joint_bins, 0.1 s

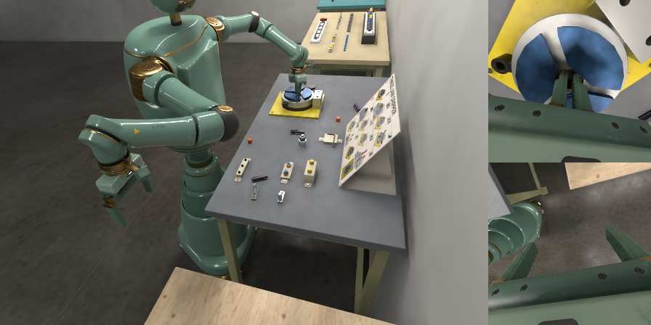R joints 83 17 78 118 39 139 -7, 162 -579 274, 0 0 -100, 0 -100 0, 110. L joints 70 77 -92 99 102 -78 76, 381 456 65, 0 0 -100, 49 -87 0, 9. Torso joints 419. Base. Camera 635 -972 805, -30 72 -63, 95 31 -10

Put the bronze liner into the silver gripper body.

128 128 128 128 128 128 128 255 128 128 128 128 128 128 128 37 128 128 128 128
